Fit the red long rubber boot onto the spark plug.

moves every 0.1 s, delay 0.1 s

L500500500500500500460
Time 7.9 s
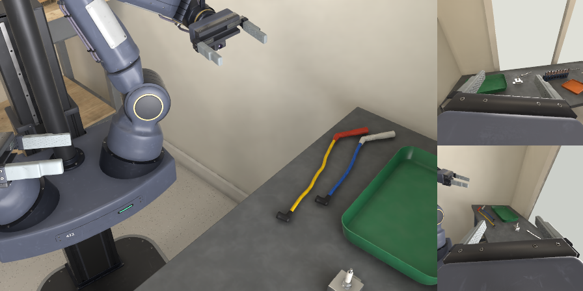C540 R436611381598507520521467408110e324576415 L509613464557508418418512444110e420569475

L506504502502501499460
L515510504504502499460
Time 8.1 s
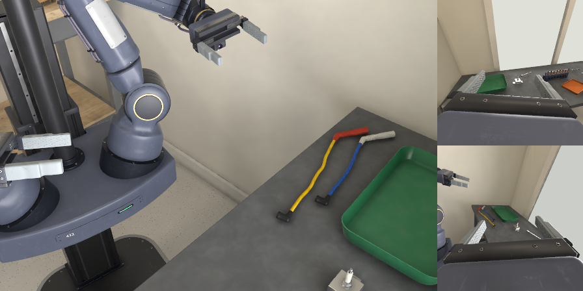C540 R436611381598507520521467408110e324576415 L510613464557508418418513445110e421569475

L521515506508504498500
L521517506512506496500
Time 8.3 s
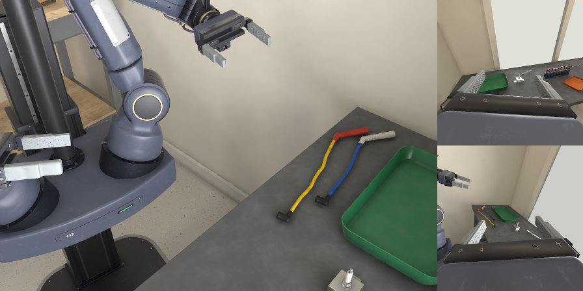C540 R436612381598507520521467408110e324576415 L514616465554512417416517448095e427567479

L519517506516508494460
L518516506517508494460
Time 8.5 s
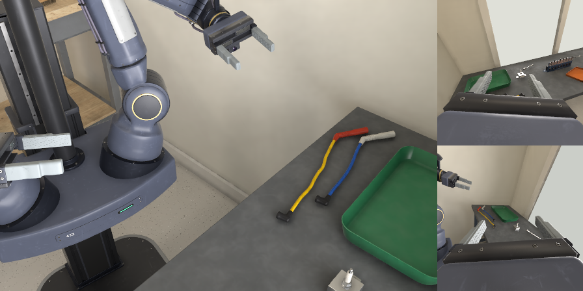C540 R436612381598507520521467408110e324576415 L518620466550518416415526455066e433566482

L518516506518508494467
L517516506517508495500
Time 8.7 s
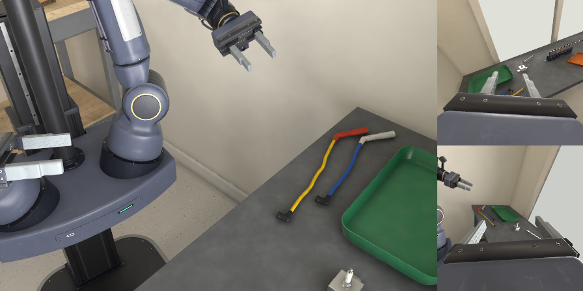C540 R436612381598507520521467408110e324576415 L522623468546527416414535464037e438565484

L518516506517509495500
L518516506517509494500
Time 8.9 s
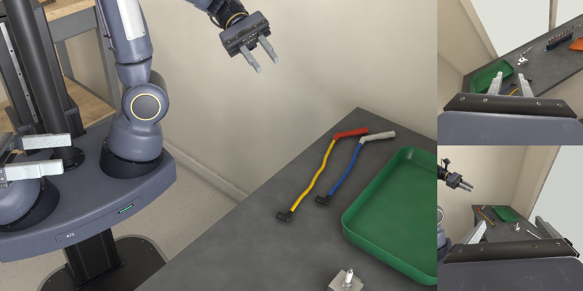C540 R436611381598507520521467408110e324576415 L525627469542536417413541474033e443565486

L519516506518509494500
L518516507518508494500
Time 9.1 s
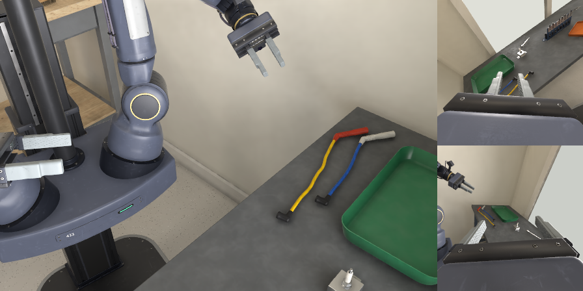C540 R436611381598507520521467408110e324576415 L529630470538544419413548486033e447565487

L518516507517508494500
L518516508517509494500
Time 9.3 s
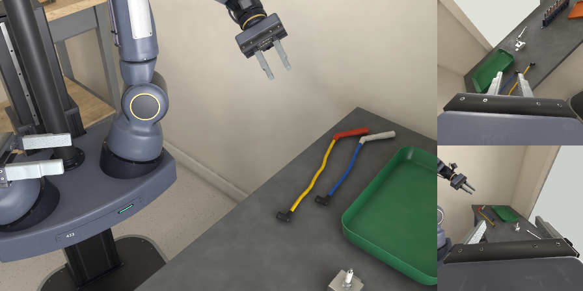C540 R436611381598507520521467408110e324576415 L533634472536553423415553497033e450565488

L518515508517509494500
L519515508518508494500
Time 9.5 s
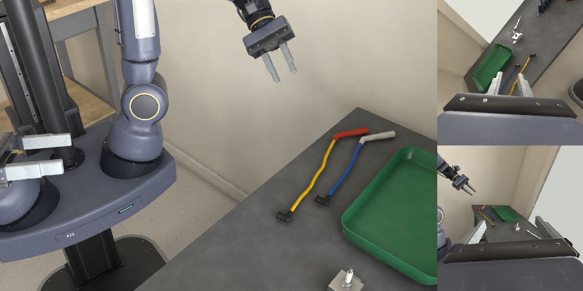C540 R436611381598507520521467408110e324576415 L537637473533560427418556509033e454565489

L518515507517508494500
L519516508518508494500
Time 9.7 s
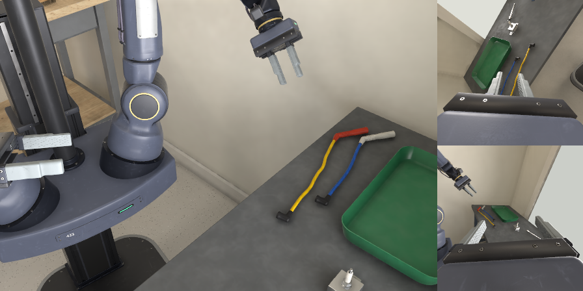C540 R436611381598507520521467408110e324576415 L541640475531568433421557521033e457565489

L519515508518508494500
L519515508518509494500
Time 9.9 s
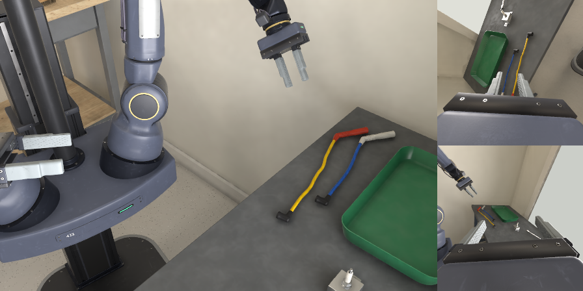C540 R436612381598507520521467408110e324576415 L545643476531575441425557533033e460565489

L519514509517509494500
L519515509517508494500
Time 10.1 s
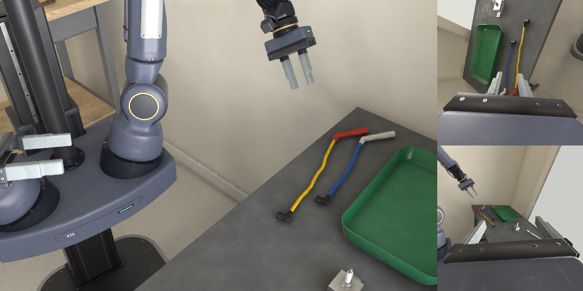C540 R436612381598507520521467408110e324576415 L549646478530580448430555545033e463566490

L519515509517508494500
L519514508517509494500
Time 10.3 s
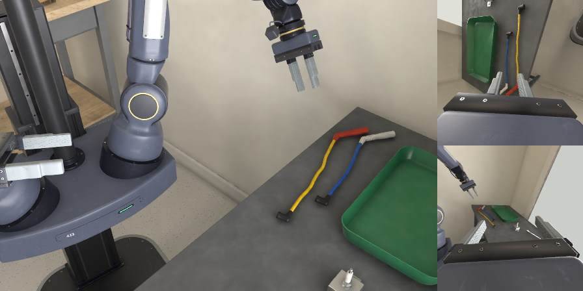C540 R436612381598507520521467408110e324576415 L553650480531585456435552555033e466566490

L519515509518509494500
L519515509518508494500
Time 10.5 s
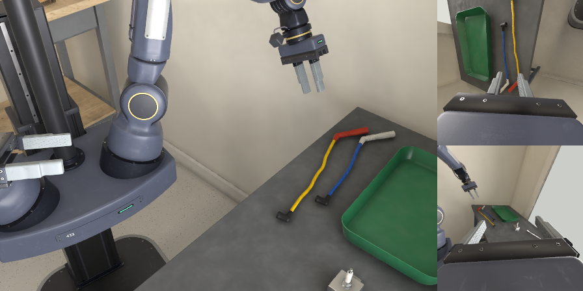C540 R436612381598507520521467408110e324576415 L557653482531588465441547566033e469567490

L518515509518508494500
L518515508517509494500
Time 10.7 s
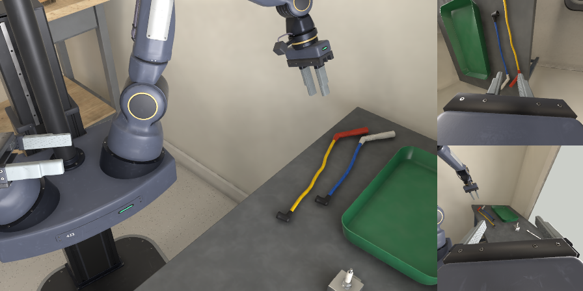C540 R436612381598507520521467408110e324576415 L561656483533591475447540575033e472568490

L517516508517509494500
L517516508517508494500
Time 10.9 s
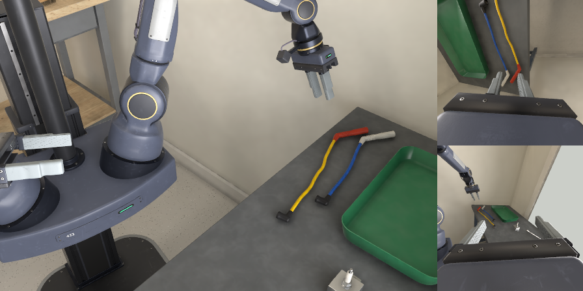C540 R436612381598507520521467408110e324576415 L565660485536592483454533582033e475569490

L517516508518508493500
L516516508518508493500
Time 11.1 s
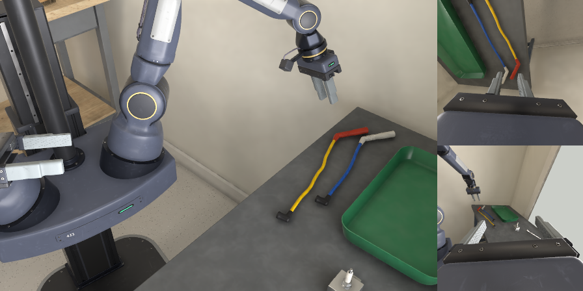C540 R436612381598507520521467408110e324576415 L568663487539592493460524588033e478570490

L515517508517509494500
L515518508517509495500
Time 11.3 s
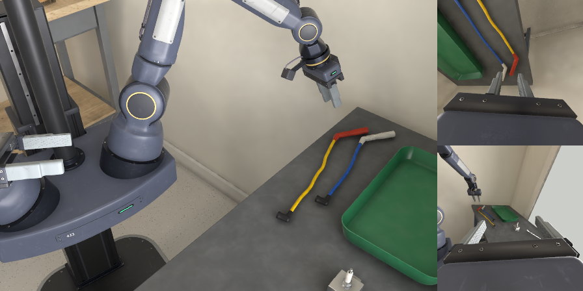C540 R436612381598507520521467408110e324576415 L572667488543590501467514593033e481571490

L515521507514507495500
L515525505511505496500
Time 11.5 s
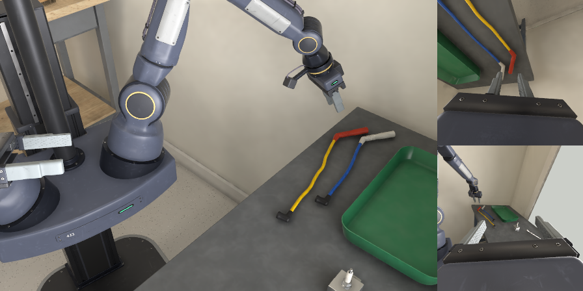C540 R436612381598507520521467408110e324576415 L575671490546588508472505596033e485572489

L512526504507503497500
L509523504
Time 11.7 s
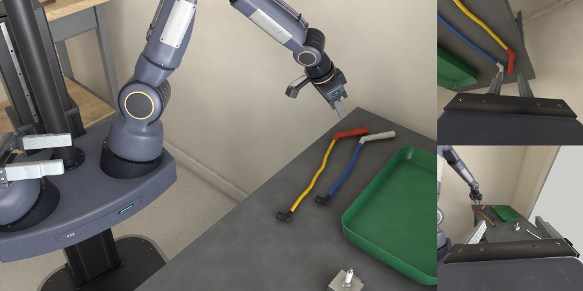C540 R436612381598507520521467408110e324576415 L578677490548587512475500597033e490575487

L504514503
L501506501
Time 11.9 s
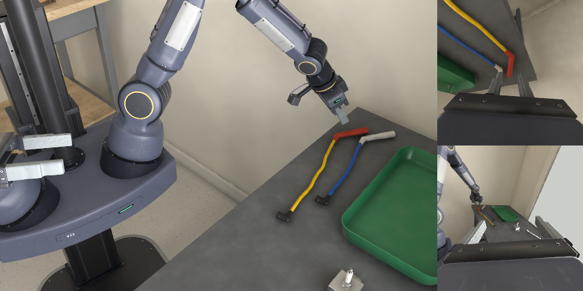C540 R436612381598507520521467408110e324576415 L579680491548587512475500597033e493576486

hold
hold
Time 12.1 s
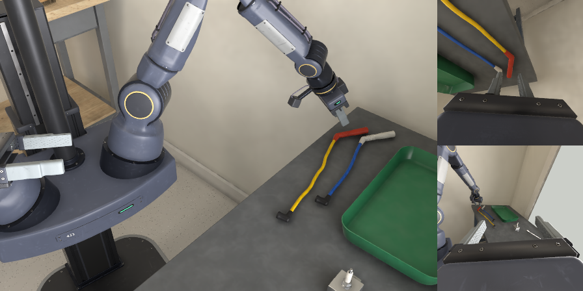C540 R436612381598507520521467408110e324576415 L579681491549587512475500597033e494576486

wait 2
L499499501
L499498501
hold
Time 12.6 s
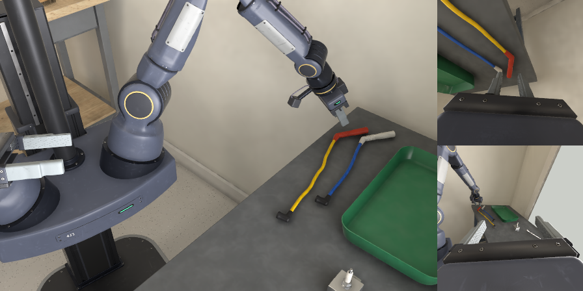C540 R436612381598507520521467408110e324576415 L579680491548587512475500597033e494576486

hold
hold
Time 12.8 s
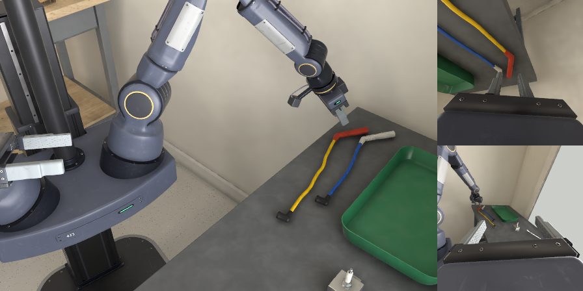C540 R436612381598507520521467408110e324576415 L579680491549587512475500597033e493576486

L502508501
L505516502500501500500
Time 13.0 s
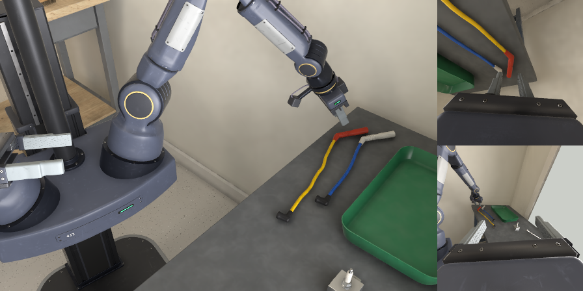C540 R436612381598507520521467408110e324576415 L579681491549587512475500597033e494577486

L507523503
L507523503
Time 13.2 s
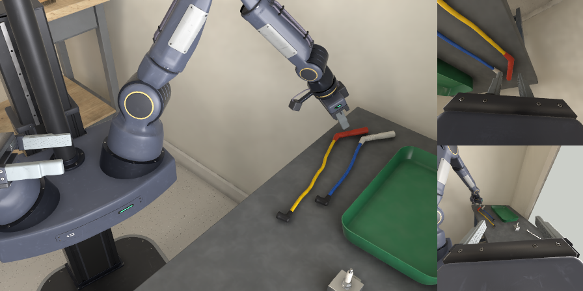C540 R436612381598507520521467408110e324576415 L581686492548587512476500597033e498579486

L505521503
L504518502
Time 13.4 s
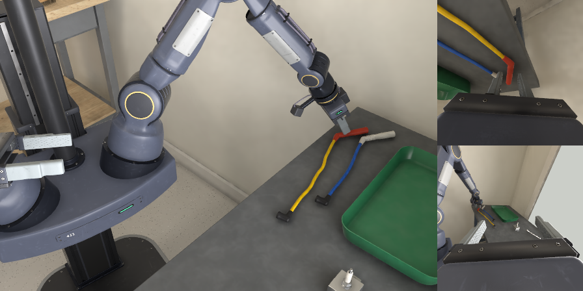C540 R436612381598507520521467408110e324576415 L582691492548587512476500597033e502581485

L503513501
L502509500
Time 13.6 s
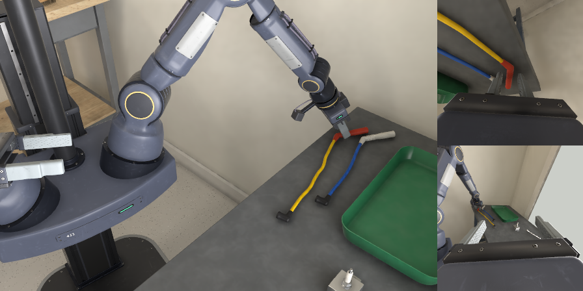C540 R436612381598507520521467408110e324576415 L583694492548587512476500597033e504583484

L500504500
hold
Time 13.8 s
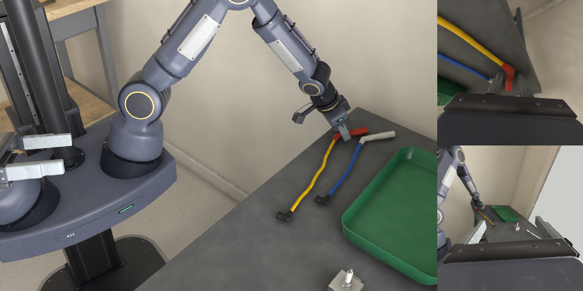C540 R436612381598507520521467408110e324576415 L584695492548587512476500597033e505584484

hold
L499499500500500500467
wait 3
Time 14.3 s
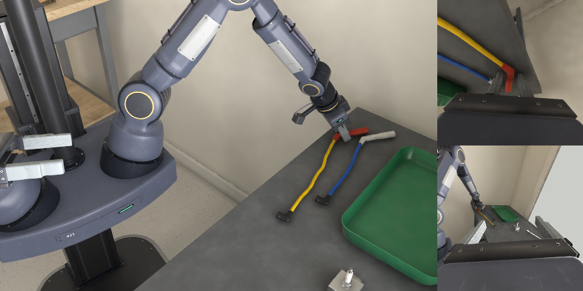C540 R436612381598507520521467408110e324576415 L583695492548587512476500597033e505584484

hold
hold
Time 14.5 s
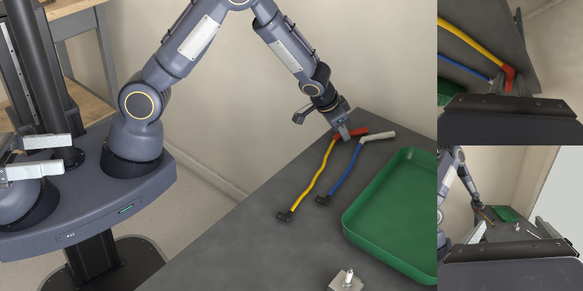C540 R436612381598507520521467408110e324576415 L584695492548587512476500597016e505584484

hold
hold
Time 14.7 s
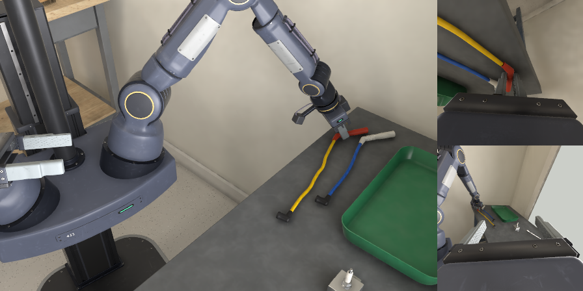C540 R436612381598507520521467408110e324576415 L584695492548587512476500597012e505584484

L499498500
L499490500e494496508
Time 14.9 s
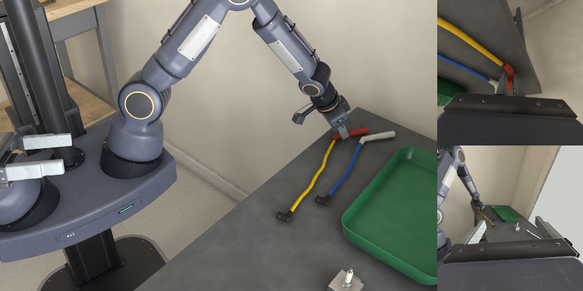C540 R436612381598507520521467408110e324576415 L584695492548587512476500597010e505584484

L499480501e487492511
L499471502e483488510
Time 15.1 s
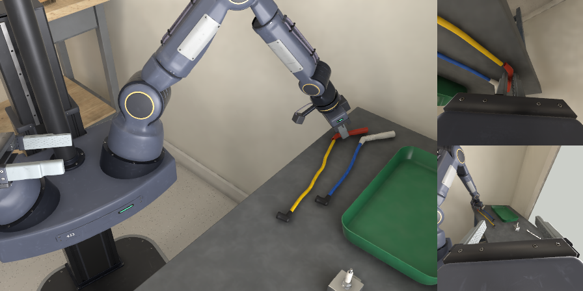C540 R436612381598507520521467408110e324576415 L584693492548587512476500597010e503582486

L499468500
L499470500
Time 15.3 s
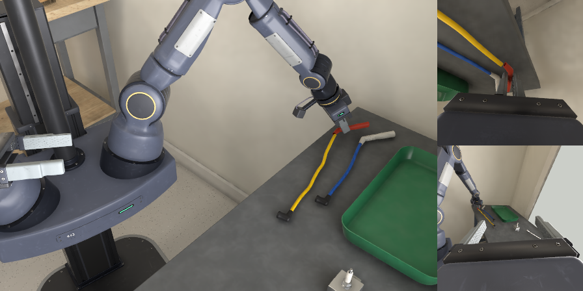C540 R436611381598507520521467408110e324576415 L583687493549587512476500597010e499580487

L499476499
L500486500
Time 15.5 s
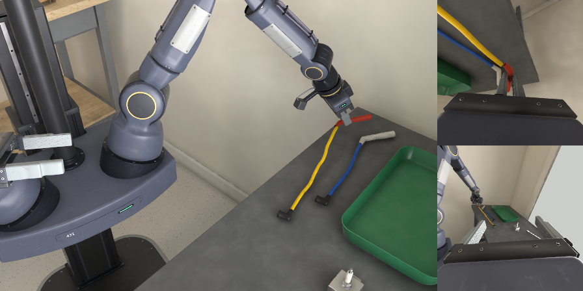C540 R436612381598507520521467408110e324576415 L583681493548587512476500597010e496578488

hold
hold
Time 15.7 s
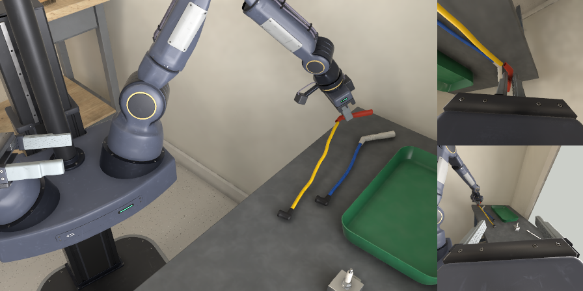C540 R436612381598507520521467408110e324576415 L584679492548587512476500597010e495578488

hold
L498488496498499501500
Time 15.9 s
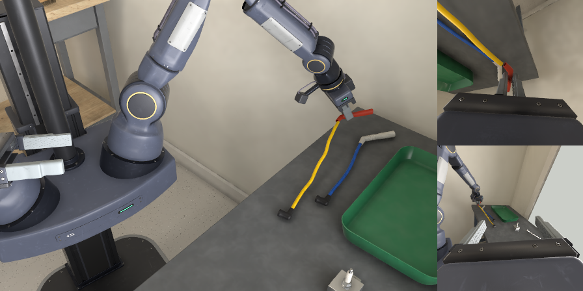C540 R436612381598507520521467408110e324576415 L584679493548587512476500597010e495578488

L497477491496498503500
L497470488493495505500
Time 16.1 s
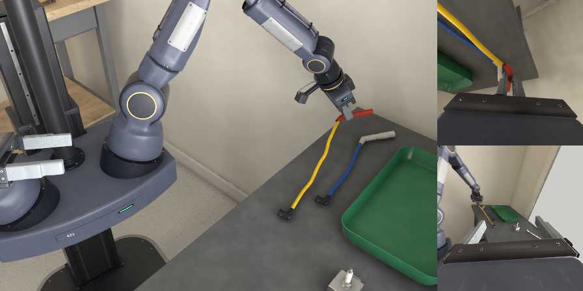C540 R436612381598507520521467408110e324576415 L583676492548587511475501597010e493576489

L498471486491492508500
L498471485488491509500
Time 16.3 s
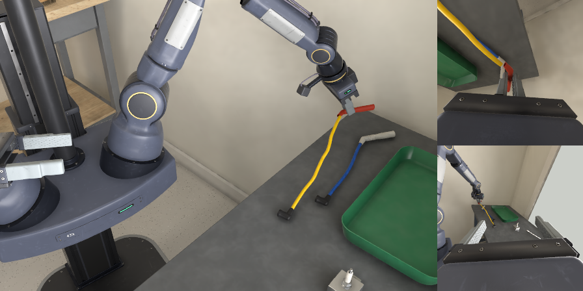C540 R436612381598507520521467408110e324576415 L583670489543590508471505595010e492575489

L497472483487490510500
L496474482487490510500
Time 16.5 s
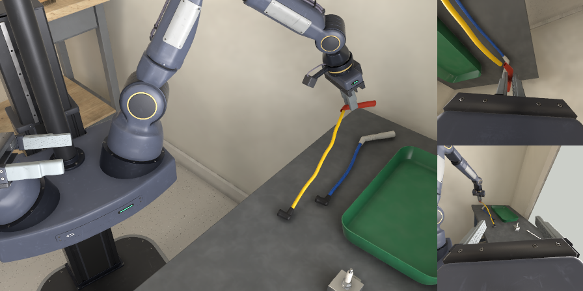C540 R436612381598507520521467408110e324576415 L583665486537593503464511593010e491575489

L496476479487490511500
L496479478487490510500
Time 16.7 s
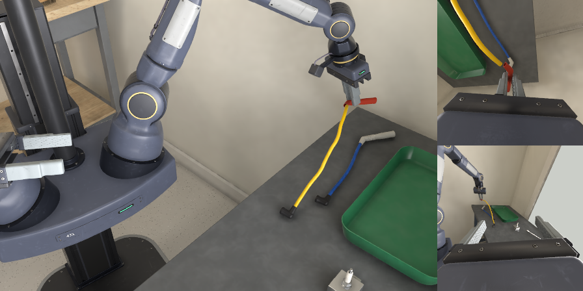C540 R436612381598507520521467408110e324576415 L582659482530595497456516588010e492576489

L496480476487490510500
L495481474486490510500
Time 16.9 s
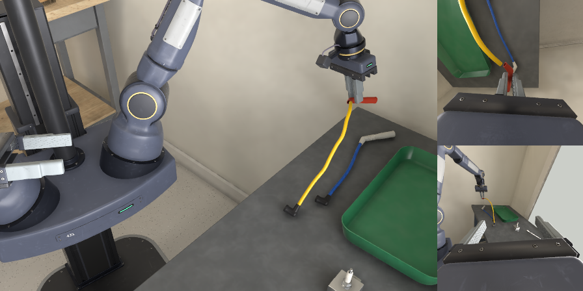C540 R436612381598507520521467408110e324576415 L581655477523597490448521583010e493576489

L495484473486490510500
L495487472487490510500
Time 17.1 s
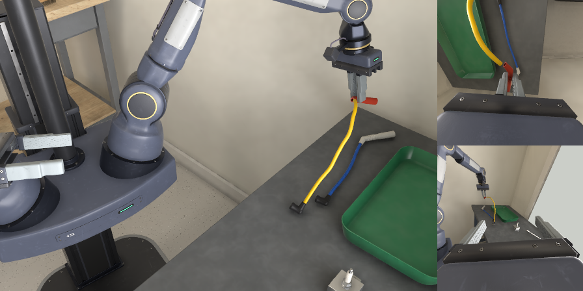C540 R436612381598507520521467408110e324576415 L580652472517597482441525577010e495577489

L495489470487490510500
L495491470487490510500
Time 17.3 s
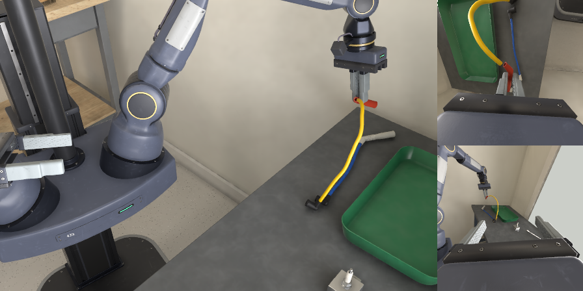C540 R436612381598507520521467408110e324576415 L580649465512596474434527570010e497578488

L494493470487490510500
L494495469487490510500
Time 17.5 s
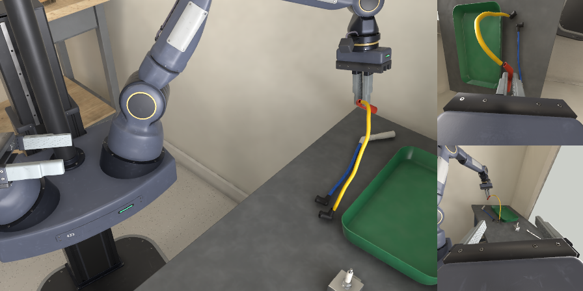C540 R436612381598507520521467408110e324576415 L579648459507594466427528562010e498579488

L494497468486490510500
L495498468486490510500
